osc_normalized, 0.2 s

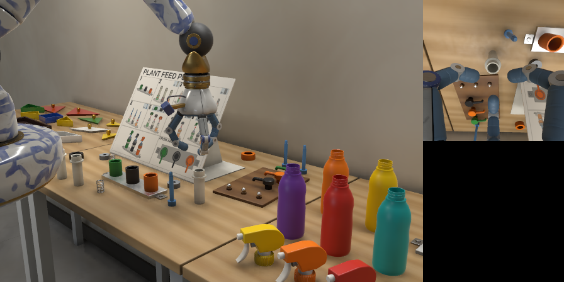R 459 -201 129, 0 1 -100, 46 89 1, 45, tips 0 -30 132, 26 15 132, -26 15 132. Base. Camera -227 -952 435, 67 69 -27, 71 -70 -1

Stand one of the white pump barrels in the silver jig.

[0.000, 0.000, 0.000, 0.000, 0.000, 0.000, 0.37, 0.000, 0.000, 0.000, 0.000, 0.000, 0.000, 0.000, 0.000, 0.000, 0.000, 0.000, 0.000]
